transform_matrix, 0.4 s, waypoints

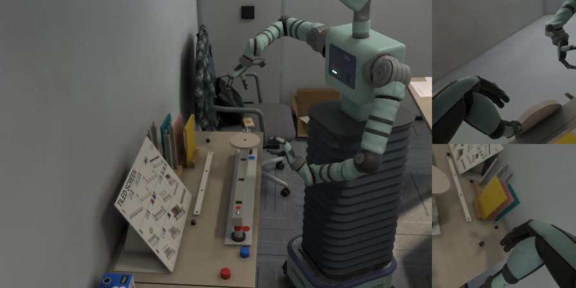R 381 -357 231, 1 0 -100, 100 8 1, 63, tips 11 -10 103, 15 68 106, 3 63 105. L 377 -18 122, 72 -70 -2, -2 0 -100, 35, tips 13 -16 104, 18 -63 105, 3 -63 105. Base. Camera 1145 1598 1146, -28 -82 -49, -94 34 -4
right matrix: -0.079 0.997 0.013 0.381 0.997 0.079 0.003 -0.357 0.002 0.013 -1.000 0.231; gripper: 0.063; thumb: 0.011 -0.010 0.103; index: 0.015 0.068 0.106; middle: 0.003 0.063 0.105
left matrix: -0.696 -0.023 0.718 0.377 -0.718 0.003 -0.696 -0.018 0.014 -1.000 -0.019 0.122; gripper: 0.035; thumb: 0.013 -0.016 0.104; index: 0.018 -0.063 0.105; middle: 0.003 -0.063 0.105
base: 0.000 0.000 0.000

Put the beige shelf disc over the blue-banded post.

right matrix: -0.079 0.997 -0.001 0.363 0.997 0.079 0.003 -0.360 0.003 0.000 -1.000 0.227; thumb: 0.011 -0.011 0.103; index: 0.015 0.067 0.105
left matrix: -0.649 -0.002 0.761 0.379 -0.761 0.002 -0.649 -0.034 0.000 -1.000 -0.003 0.122; thumb: 0.013 -0.015 0.104
